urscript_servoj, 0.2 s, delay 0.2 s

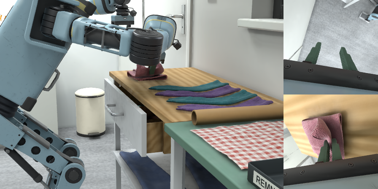R joints 108 45 -73 118 93 -73 67, 458 -91 819, -2 48 -88, 4 -87 -48, 8. L joints 126 74 -75 112 97 -105 -36, 450 400 905, 0 0 -100, -97 -25 0, 50. Torso joints 285. Base. Camera 4 -1625 1085, 25 94 -22, 97 -26 0
servoj([1.8839, 0.7857, -1.2805, 2.0513, 1.6185, -1.2692, 1.1622]) # right
rq_move(237) # right
servoj([2.2020, 1.2954, -1.3126, 1.9623, 1.6903, -1.8282, -0.6358]) # left
rq_move(139) # left
set_torso([0.285])
set_base([0.000, 0.000, 0.0000])

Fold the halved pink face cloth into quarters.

servoj([1.8604, 0.8088, -1.2771, 2.0533, 1.6204, -1.2481, 1.1331]) # right
rq_move(165) # right
set_base([0.000, 0.000, 0.0001])
